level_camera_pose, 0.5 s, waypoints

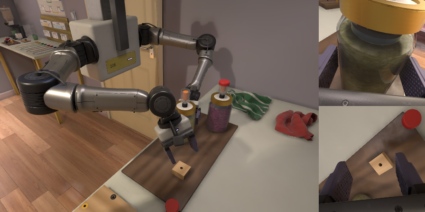R 60 430 423, 35 91 -21, -89 26 -37, 66. L 102 501 696, -28 9 -96, -96 0 28, 94. Base. Camera 595, -1 53 85, 100 2 0
R515607356535591479411526463066 L525625424472509404404500528094 B500500500

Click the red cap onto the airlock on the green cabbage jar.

R503629329530594481405530498066
